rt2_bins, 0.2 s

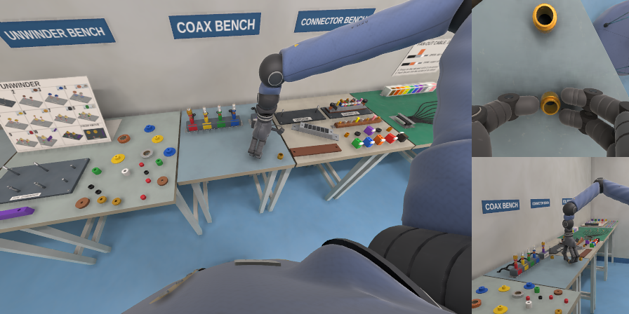R 606 -217 9, -5 3 -100, -79 61 5, 26, tips 0 -26 159, 15 23 160, -15 22 160. Base. Camera 132 -20 563, 63 -11 -77, -18 -98 0

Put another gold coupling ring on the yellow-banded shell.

0 128 128 127 128 128 128 225 128 131 128 128 126 128 128 126 128 128 128 128
